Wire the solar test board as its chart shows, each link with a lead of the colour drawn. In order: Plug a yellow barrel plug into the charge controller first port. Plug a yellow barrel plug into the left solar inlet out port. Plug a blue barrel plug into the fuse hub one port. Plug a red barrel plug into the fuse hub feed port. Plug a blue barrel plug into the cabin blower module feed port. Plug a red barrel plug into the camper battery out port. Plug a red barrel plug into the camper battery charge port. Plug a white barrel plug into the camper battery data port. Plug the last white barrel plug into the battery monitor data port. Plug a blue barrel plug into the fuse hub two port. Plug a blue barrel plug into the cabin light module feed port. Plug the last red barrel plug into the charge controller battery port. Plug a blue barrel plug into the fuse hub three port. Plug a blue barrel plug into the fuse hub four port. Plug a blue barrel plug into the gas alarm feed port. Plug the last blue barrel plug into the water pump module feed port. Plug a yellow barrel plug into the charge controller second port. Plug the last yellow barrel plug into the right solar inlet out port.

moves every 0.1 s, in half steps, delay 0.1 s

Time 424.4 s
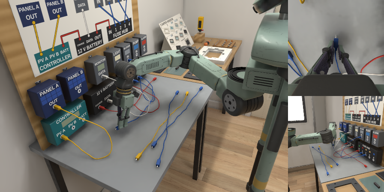C530 R470649449482597486434499575012e553599512

R627500514498544499500
R621502543498548499500
R604502575497548498500e644502517
R588502598499548497500e647508507
R578500608499546497500e642510492
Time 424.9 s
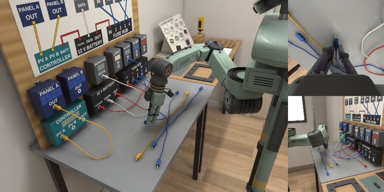C530 R503649457477597493470500596012e586596519

R572496613500546500500e636512479
R547476615500548500500e608496476
R517454611500546500500
R477430593501540498500
R443414571503530499500
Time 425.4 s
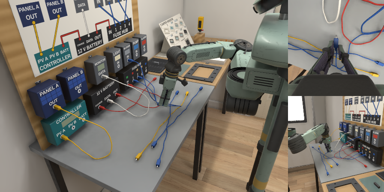C530 R517644486476597502513501599012e617597515

R425408558503524499500e427436501
R421406553502522501500e426436495
R418406551501522503500e421440492
R418414551502520504500e413466497
R418434551503518502500e408490501
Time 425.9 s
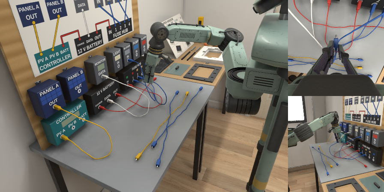C530 R501622501478597508534500594012e599581514

R416452550502516501500e409492496
R419476545502512501500e419490491
R424490541503508502500e427494489
R439500531503504502500e445498490
R459502522502504501500e465500493
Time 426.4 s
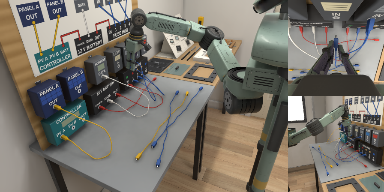C530 R477608515479597511548500588012e576578513

R481502512
hold
R500502500
hold
hold
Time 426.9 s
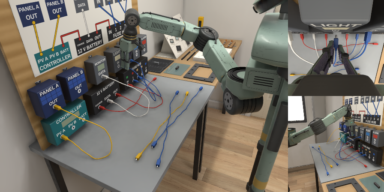C530 R472608518479597512550500587012e570578512

R495502501
R488502504
R484502507
R486502508
R486500508
